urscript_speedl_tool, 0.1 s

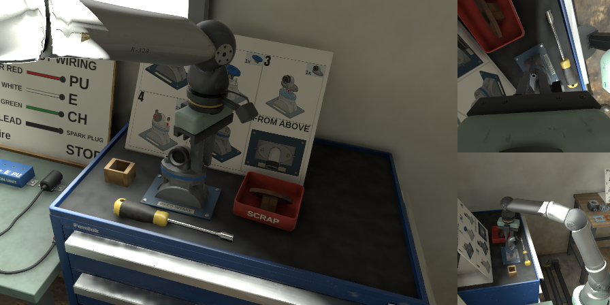R -6 422 573, 0 100 0, -59 0 -81, 17. Camera 522, 6 57 82, 99 -11 0

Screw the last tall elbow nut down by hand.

speedl(in_tool([-0.003, 0.003, 0.000, 0.00, 0.00, -0.14]), a=5)
rq_move(197)
